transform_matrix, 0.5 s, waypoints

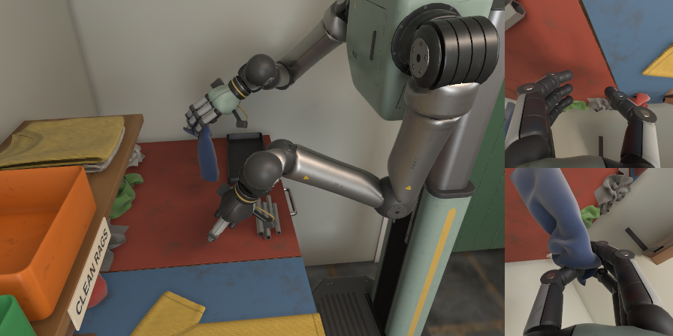R 542 -92 1065, 78 -3 -63, 43 76 49, 0, tips 0 -4 142, 23 0 144, 0 13 148, -23 1 143. L 489 148 905, 44 -28 -86, 49 87 -3, 49, tips 0 34 145, 23 -32 146, 0 -33 146, -23 -33 146. Base. Camera 444 830 1511, -5 -84 -54, -100 7 -3
right matrix: -0.463 0.428 0.777 0.542 0.649 0.760 -0.032 -0.092 -0.604 0.489 -0.629 1.065; gripper: 0.000; thumb: 0.000 -0.004 0.142; index: 0.023 0.000 0.144; middle: 0.000 0.013 0.148; ring: -0.023 0.001 0.143
left matrix: -0.751 0.495 0.438 0.489 0.411 0.869 -0.276 0.148 -0.517 -0.027 -0.856 0.905; gripper: 0.049; thumb: 0.000 0.034 0.145; index: 0.023 -0.032 0.146; middle: 0.000 -0.033 0.146; ring: -0.023 -0.033 0.146
base: 0.000 0.000 0.000

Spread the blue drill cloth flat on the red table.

right matrix: -0.519 0.237 0.821 0.547 0.438 0.899 0.017 -0.090 -0.734 0.368 -0.571 1.080; thumb: 0.000 0.005 0.137; index: 0.023 -0.001 0.143; middle: 0.000 0.000 0.143; ring: -0.023 -0.001 0.143
left matrix: -0.751 0.495 0.438 0.489 0.412 0.869 -0.276 0.148 -0.517 -0.027 -0.856 0.905; middle: 0.000 -0.032 0.147; ring: -0.023 -0.032 0.146
